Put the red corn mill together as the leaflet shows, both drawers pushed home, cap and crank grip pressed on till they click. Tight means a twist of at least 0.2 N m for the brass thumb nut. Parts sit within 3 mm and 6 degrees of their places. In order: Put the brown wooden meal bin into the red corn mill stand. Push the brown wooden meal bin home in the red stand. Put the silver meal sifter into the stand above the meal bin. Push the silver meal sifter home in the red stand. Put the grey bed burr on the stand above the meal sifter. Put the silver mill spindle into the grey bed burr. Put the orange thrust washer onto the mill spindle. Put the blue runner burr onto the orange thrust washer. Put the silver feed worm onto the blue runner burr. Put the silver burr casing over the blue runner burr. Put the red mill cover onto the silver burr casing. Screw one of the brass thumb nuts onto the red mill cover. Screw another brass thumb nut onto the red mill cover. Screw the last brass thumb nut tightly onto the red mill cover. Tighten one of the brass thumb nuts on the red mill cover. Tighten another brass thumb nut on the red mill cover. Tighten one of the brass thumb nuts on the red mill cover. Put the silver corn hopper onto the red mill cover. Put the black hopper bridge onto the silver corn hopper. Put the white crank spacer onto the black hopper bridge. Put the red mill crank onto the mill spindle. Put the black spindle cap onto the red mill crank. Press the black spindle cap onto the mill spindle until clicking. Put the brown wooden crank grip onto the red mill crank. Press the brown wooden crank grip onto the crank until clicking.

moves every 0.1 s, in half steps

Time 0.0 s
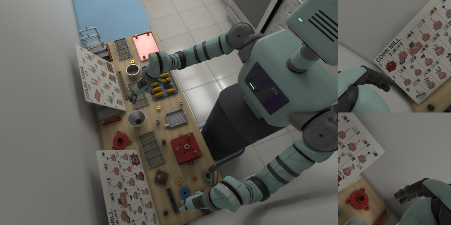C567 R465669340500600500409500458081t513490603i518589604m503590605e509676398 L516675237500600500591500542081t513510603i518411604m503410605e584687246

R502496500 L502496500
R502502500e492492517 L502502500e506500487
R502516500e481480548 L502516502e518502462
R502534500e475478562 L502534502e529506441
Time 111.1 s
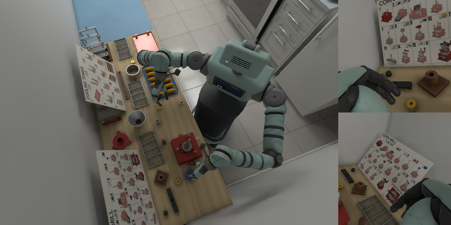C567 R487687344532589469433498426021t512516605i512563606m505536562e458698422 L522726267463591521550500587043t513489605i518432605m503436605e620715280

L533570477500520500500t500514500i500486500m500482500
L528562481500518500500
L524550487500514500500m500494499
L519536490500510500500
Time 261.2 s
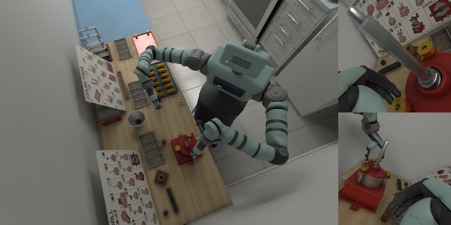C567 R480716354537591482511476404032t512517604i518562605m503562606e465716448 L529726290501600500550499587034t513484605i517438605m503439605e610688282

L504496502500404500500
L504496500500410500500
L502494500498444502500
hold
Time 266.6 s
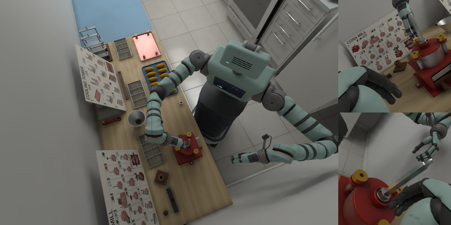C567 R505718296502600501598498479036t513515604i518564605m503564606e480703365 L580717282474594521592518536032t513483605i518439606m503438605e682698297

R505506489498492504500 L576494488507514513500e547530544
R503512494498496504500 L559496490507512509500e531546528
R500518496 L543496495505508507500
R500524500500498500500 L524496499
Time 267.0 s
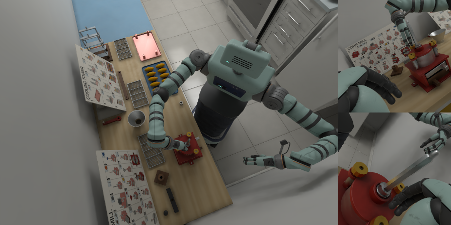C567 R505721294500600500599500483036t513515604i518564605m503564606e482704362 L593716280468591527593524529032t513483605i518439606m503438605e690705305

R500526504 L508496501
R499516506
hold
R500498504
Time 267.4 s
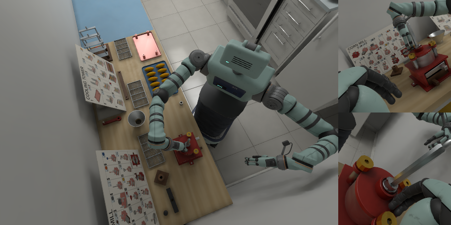C567 R505725294500600500599500484036t513515604i518564605m503564606e482707363 L594716279468591527593524528032t513483605i518439606m503438605e691706305

hold
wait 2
R498498504 L499496506
R497498506 L497498506
hold
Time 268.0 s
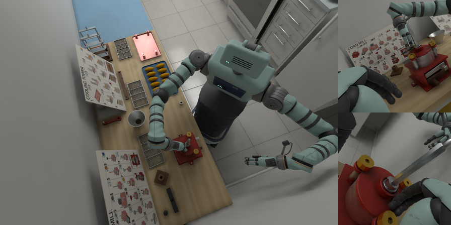C567 R505726294500600500599500484036t513515604i518564605m503564606e482707363 L594716280468591528593524528032t513483605i518439606m503438605e691706305

L500496504
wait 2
Rt500505500i500496500m500495500
Ri500495500m500494500
Rt500505500m500494500
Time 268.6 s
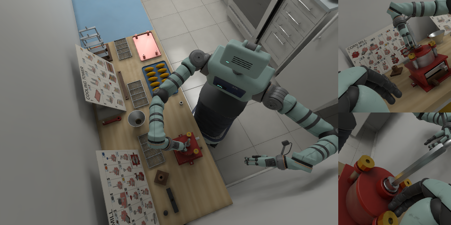C567 R505726294500600500599500484030t513518604i518561605m503560606e482707363 L594716280468591528593524528032t513483605i518439606m503438605e691706305

Rt500504500i500496500m500494500
Rt500499500i500496500m500494500
R500496504i500496500m500494500
Ri500496500m500494500
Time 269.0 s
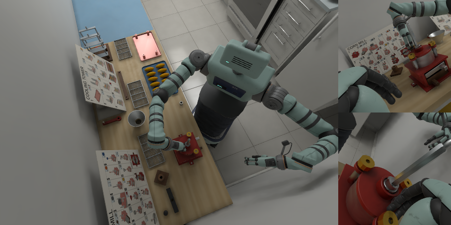C567 R505725294500600500599500484024t513518604i517556605m503553606e482707363 L594716280468591528593524528032t513483605i518439606m503438605e691706305

Ri500496500m500499499
Ri500495500
R498498504t500501500i500499500m500498499
Rt500511498i500494498m501493498
Rt502523494i499487495m501490497
Rt503532487i499480491m501486494
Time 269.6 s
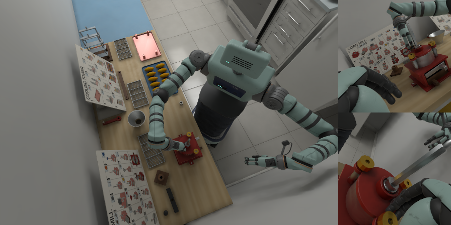C567 R505726294500600500599500484019t513521604i518553605m504552606e482707363 L594716280468591528593524528032t513483605i518439606m503438605e691706305

Rt503530488
R498496504500516500500t502530488i499480492m500485494
R498496502500550500500e479526526
R498496502500578500500
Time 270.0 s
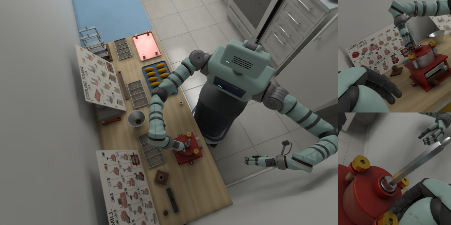C567 R505726294500600500594500467017t516522604i513553605m502551606e479710366 L594716280468591528593524528032t513483605i518439606m503438605e691706305

R498496502498590500500t499529488i504478491
R498498502498592500500
R496496502498592500500
R498496504500592500500t497529488e481492524
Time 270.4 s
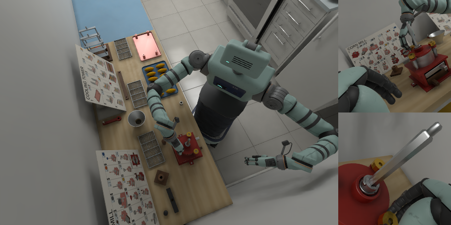C567 R505726294500600500552500414017t516522604i515553605m501550606e472712376 L594716280468591528593524528032t513483605i518439606m503438605e691706305

R498498504500590498500
R498496504498582498500
R498496504498564500500
R498496504500546500500
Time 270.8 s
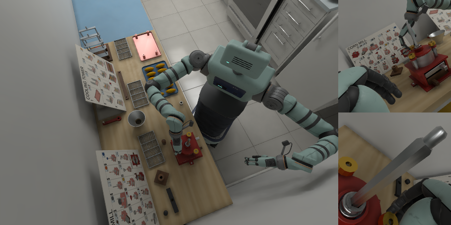C567 R505726293500600500495500400017t514522604i516552605m501551606e470707377 L594716280468591528593524528032t513483605i518439606m503438605e691706305

R497496506500540500500
R497498506500540500500
R497496506500538500500t498529488i501479491m503486493
R497496506500532500500
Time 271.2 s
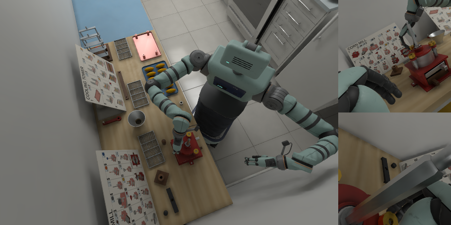C567 R505726293500600500466500406017t514522604i515553605m502551606e471702375 L594716279468591528593524528032t513483605i518439606m503438605e691706305

R497498506500518500500
hold
hold
Rt499525491i503480492m501487494
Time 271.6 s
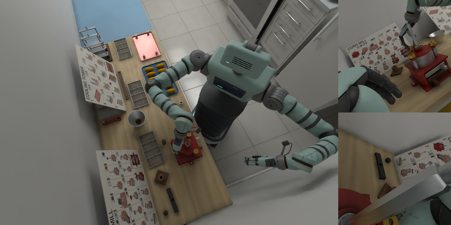C567 R505726293500600500459500409018t513522604i514553605m503551606e472701374 L594716279468591528593524528032t513483605i518439606m503438605e691706305

Rt498511497i501492498m500494498
Rt500499500i498501500m500501500
R500498504500494500500i494502500
R499498506500460500500t500499500i497502500m500501500
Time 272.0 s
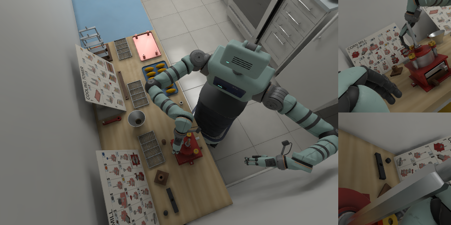C567 R505726293500600500460500408022t514520605i515555606m503553607e472701374 L594716280468591528593524528032t513483605i518439606m503438605e691706305

R499498506500424500500t500498500i498502500m500502500
R500498504500408500500t500496499i499503499m500504499e496552516
R500498504500404500500t499494500i501507499m500511498
R502498502500404500500t499497500i501508499m501509498
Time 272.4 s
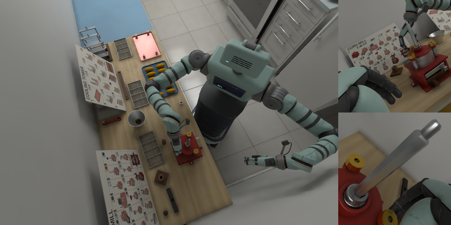C567 R505726294500600501524501403029t513517604i514559605m503558606e470710378 L593716280468591528593524528032t513483605i518439606m503438605e691706305

R502498502498404500500t499499500i503505500m501505499
R502496502498404500500t500501500i503500500e528510461
R500498504500404500500t500501500m500499500
R500498504500404502500
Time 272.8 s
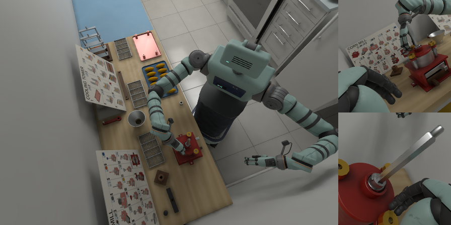C567 R505726294500600500583500444035t513516604i517563605m504563605e476711371 L594716280468591528593524528032t513483605i518439606m503438605e691706305

R502496504498412500500
R502496504498446500500
R500496504500482502500
hold
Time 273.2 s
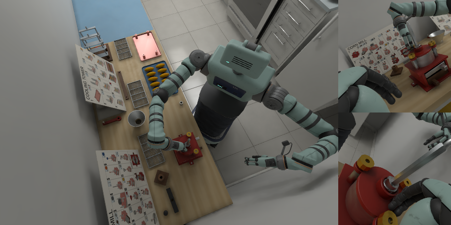C567 R505726294500600500599500484034t513516604i517562605m504563605e482707363 L594716280468591528593524528032t513483605i518439606m503438605e691706305

hold
Rt500502500i500498500m500498500
R500496502500500500500t500504500i500496500m500496500
Rt500504500m500496500
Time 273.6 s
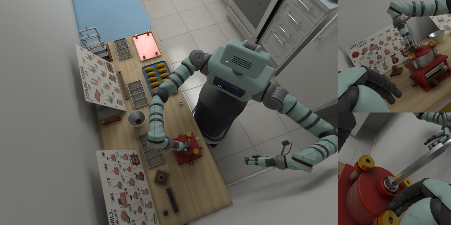C567 R505725294500600500599500483031t513518604i517561605m504561605e482706363 L594716280468591528593524528032t513483605i518439606m503438605e691706305

Rt500504500i500496500m500496500
Rt500504500i500496500m500496500
R500498504t500504500i500496500m500496500
Rt500499500i500496500m500496500
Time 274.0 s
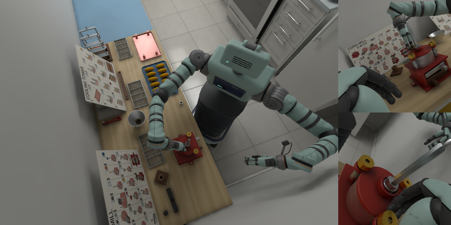C567 R505725294500600500599500483023t513521605i517556605m504556605e482706363 L594716280468591528593524528032t513483605i518439606m503438605e691706305

Ri500501500m500496500
Rm500496500
Rt500501500i500499500m500501500
Rt501511498i500493499m500498499
Rt501517496i500489497m500496498
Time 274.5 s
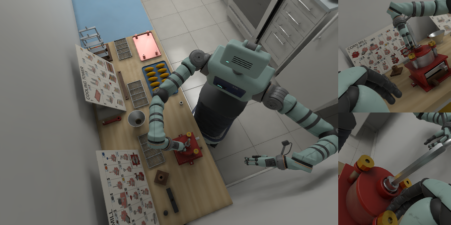C567 R505726294500600500599500483020t513522604i518555605m504554605e482706363 L594716280468591528593524528032t513483605i518439606m503438605e691706305

R500498504500504500500t501517495i500490497m500495498
R502496504500518500500t502518494i499488496m500494498
R502496504500534500500t503521493i499486495m500493497
R500496504498540500500
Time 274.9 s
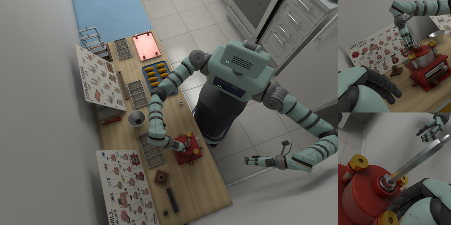C567 R505726294500600500594500466018t512523604i518554605m503553605e479708366 L593716280468591528593524528032t513483605i518439606m503438605e691706305

R500496504498542500500t504523492i499485495m501492497
R502496504500542500500t504526490i499483494
R500496502500542498500m501491497
R500496502500542498500t506528489i500482493
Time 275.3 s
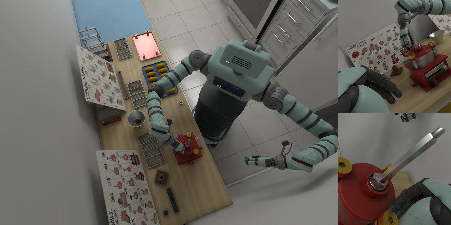C567 R505726294500600500578500438018t511523604i517554605m504553605e475711371 L594716280468591528593524528032t513483605i518439606m503438605e691706305

R500496504500542500500t506529488m500490496e488512517
R500498502498542500500i499481493
R500498502498542500500t508530487i498481492m500489495
R500496504500542500500
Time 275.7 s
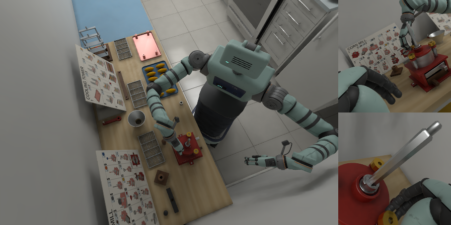C567 R505726294500600500555500416017t509523604i519553605m504553605e472712376 L594716280468591528593524528032t513483605i518439606m503438605e691706305

R500496502500540500500
R500496502500524500500t510530487
R500496504500508500500
Rt512530487
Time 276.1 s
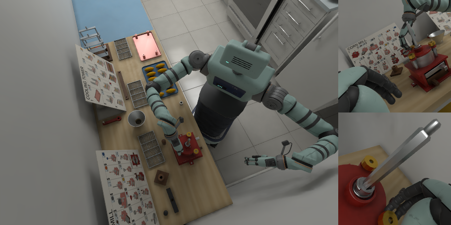C567 R505726294500600500542500409017t508523604i520552605m504553605e470711377 L594716280468591528593524528032t513483605i518439606m503438605e691706305

hold
R500496502500504500500
R500496502500520500500t512531486
R500496504500536500500
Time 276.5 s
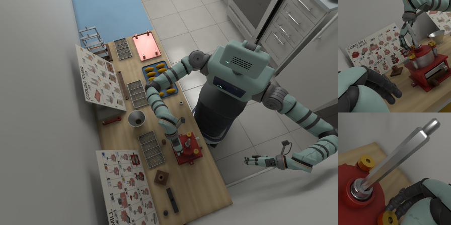C567 R505726294500600500532500405017t509523604i520552605m504553605e470710378 L594716280468591528593524528032t513483605i518439606m503438605e691706305

R500496504500544500500
R500496502500546500500t513531486i496481491
R500496502500546500500
R500496502500546500500
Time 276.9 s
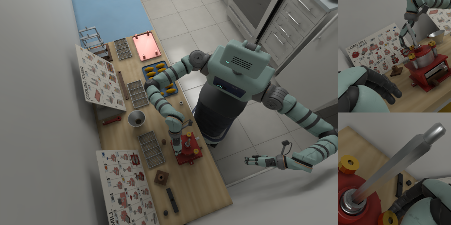C567 R505726294500600500499500400018t509523604i514554605m503553605e469706378 L594716280468591528593524528032t513483605i518439606m503438605e691706305

R500496504500544500500t514531485i502480492
R498496504498546500500
R498496504498546500500
R504496504500542500500t516532485m500492496
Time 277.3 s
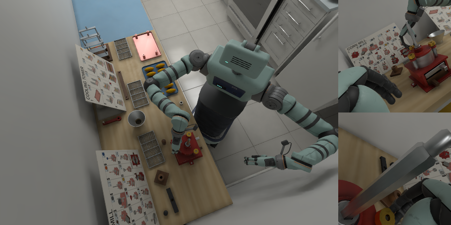C567 R503726294500600499466499406014t511525603i516554605m504548603e470701376 L593716280468591527593524528032t513483605i518439606m503438605e691706305

R510496501500528500500t513530486i501479491m500497498
hold
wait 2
Rt512523492i502484495m500498500
Rt505508498i501494499m500499500
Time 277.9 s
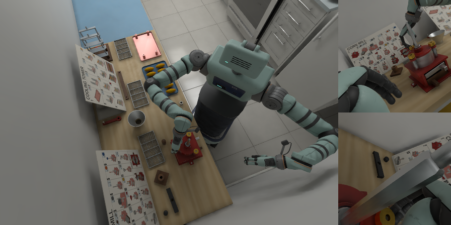C567 R503726294499600499458499409014t509525603i514554605m503548603e471699375 L593716280468591527593524528032t513483605i518439606m503438605e691706305

Rt500499500i500501500m500501500
R508496499502492498500t500499500
R508498501502454498500t501499500i499501500m500502500e495536509
R508498503500416500500t502499500i499502500m500502500e490554519
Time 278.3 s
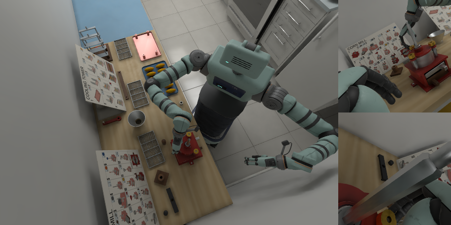C567 R504726294500600500472500404019t507522604i514556605m503551604e470702376 L594716280468591528593524528032t513483605i518439606m503438605e691706305

R506498503500398500500t503495500i500506500m500506500e496552514
R506496503500400498500t504493500i501508499m501510500
R504496502498438498500t503495501m501510501
Rt503498501i502502500m501506501
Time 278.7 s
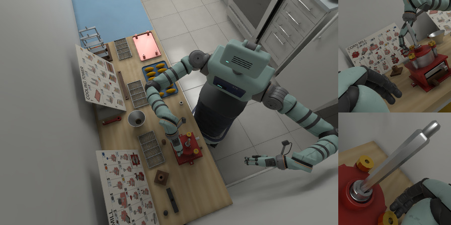C567 R505726294500600500535500406033t511516604i515564605m503560604e470710378 L594716280468591528593524529032t513483605i518439606m503438605e691706305

Ri502498501m500502501
R498496504500500500500i502498501
Ri502498500
Rt500504500i501498500m500498500
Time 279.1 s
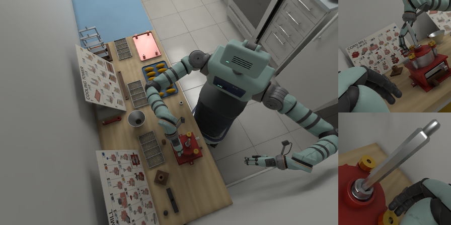C567 R505726294500600500537500407034t512516605i517562605m503563605e470710378 L594716280468591528593524528032t513483605i518439606m503438605e691706305

Rt500505500i501495500m500496500
Rt500505500i500495500m500496500
Rt500505500i500495500m500496500
Rt500505500i500495500m500496500
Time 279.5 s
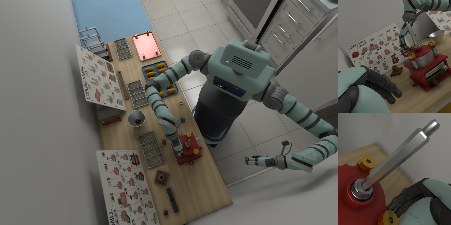C567 R505726294500600500536500407024t513521605i518557605m503558605e470710378 L594716280468591528593524528032t513483605i518439606m503438605e691706305

Rt500499500i500495500m500496500
Rt500499500i500499500m500496501
Ri500500499m500495500
Rt500502500i500497500m500500499
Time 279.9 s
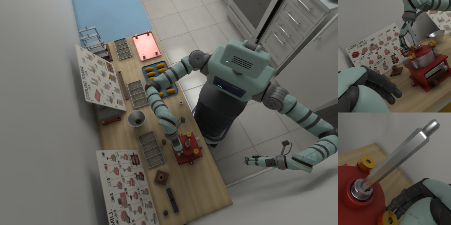C567 R505726294500600500536500407022t512520605i518556606m503554606e470710378 L594716280468591528593524528032t513483605i518439606m503438605e691706305

Rt501514496i500489497m500497498
Rt502524492i499484495m500495497
Rt502524492i499483494m500493498
R500496502498502500500
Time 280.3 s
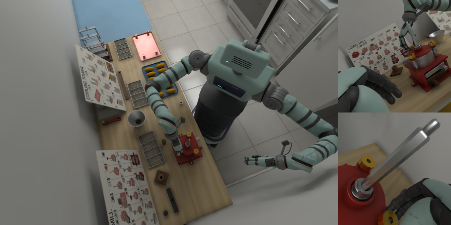C567 R505726294500600500536500407018t512523604i518555606m503553605e470710378 L594716280468591528593524528032t513483605i518439606m503438605e691706305

R500496502500518500500
R500496504500534500500
R500498502500540500500
R500496502500542500500
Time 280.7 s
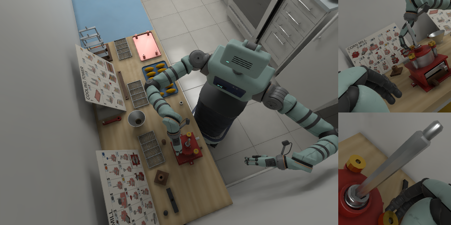C567 R505726294500600500512500401018t508523604i518553605m503553605e469708378 L594716280468591528593524528032t513483605i518439606m503438605e691706305

R498496504500542500500t507523491m501494497
R498498502500542500500t509526490i498483493m501492496
R498496502500542500500t511529488i498481492m501490496
R496496504500542500500t513531486i498480491
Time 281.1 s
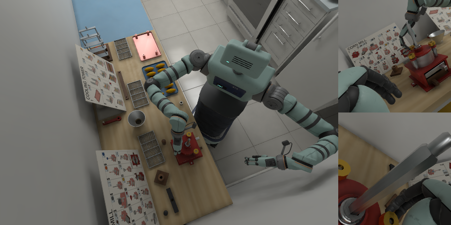C567 R505726294500600500481500402016t504524603i518552605m504554605e470703377 L594716280468591528593524528032t513483605i518439606m503438605e691706305

R496496504500542500500t515531487m500489496
R496496504500540500500t517531486m500489495
R495496506500526500500t519531486
Rt522531486i500481492
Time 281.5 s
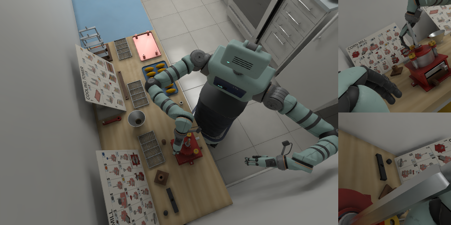C567 R505726293501600499460500408016t500525603i517552605m505554605e471699375 L594716279468591528593524529032t513483605i518439606m503438605e691706305

hold
Rt524532486m499488495
Rt516525492i500485495m499491497
Rt507508499i500495499m500497499
Rt500499500i499500500m501500500
